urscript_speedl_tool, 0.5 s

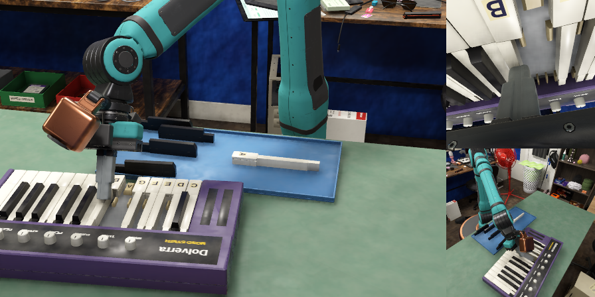R -207 601 939, -7 84 -53, 99 0 -13, 0. Camera 660, 0 48 88, 100 1 0

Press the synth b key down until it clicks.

speedl(in_tool([-0.004, 0.000, -0.006, -0.01, 0.01, -0.01]), a=5)
rq_move(254)
